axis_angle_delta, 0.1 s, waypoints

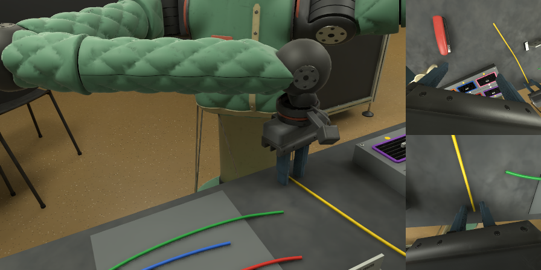R 543 187 13, 0 0 -100, 75 -66 0, 30. L 644 549 215, 0 0 -100, 0 -100 0, 110. Camera 1058 195 412, -81 -28 -52, -29 96 -6

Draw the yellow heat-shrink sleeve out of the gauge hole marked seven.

right position: 0.0 0.1 1.4; rotation: 0.00 -0.94 -0.34 0.1
left position: 0.0 0.1 0.0; rotation: 0.67 -0.74 0.05 0.1
